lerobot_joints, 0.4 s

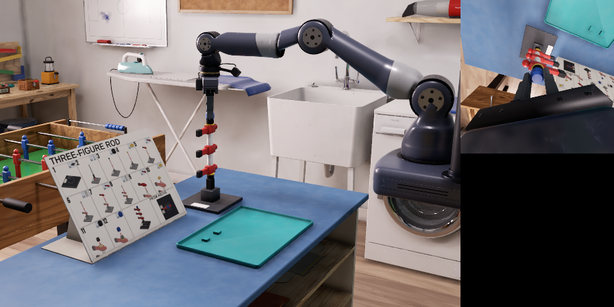R joints -10 69 20 0 89 -26, 721 118 1046, 1 0 -100, -59 80 -1, 27. Torso joints 588. Base. Camera -308 1640 1407, 51 -82 -26, -85 -53 0
{"j1.pos": -10.1, "j2.pos": 69.4, "j3.pos": 20.3, "j4.pos": 0.0, "j5.pos": 89.5, "j6.pos": -26.4, "grip.pos": 24, "t1.pos": 587.9, "forward.pos": 0.0, "left.pos": 0.0, "turn_left.pos": 0.0}

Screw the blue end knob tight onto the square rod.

{"j1.pos": -10.1, "j2.pos": 69.7, "j3.pos": 19.7, "j4.pos": 0.0, "j5.pos": 90.2, "j6.pos": 25.6, "grip.pos": 15, "t1.pos": 587.9, "forward.pos": -0.1, "left.pos": 0.0, "turn_left.pos": 0.0}
